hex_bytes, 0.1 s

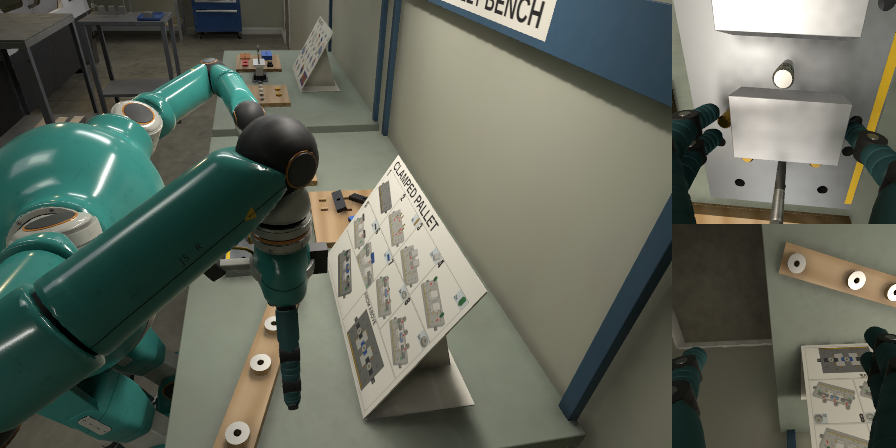R -45 403 350, 0 100 0, -17 0 99, 126, tips 0 -75 146, 12 74 147, -12 74 147. L -174 606 978, 6 100 1, -98 6 -17, 103, tips 0 59 146, 12 -61 147, -12 -61 147. Base. Camera 663, 2 56 83, 100 -3 0

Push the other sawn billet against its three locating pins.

8008008008008008000008008008008008008008008008007FA7E47F580080080033B800800800800800800800800800800800800
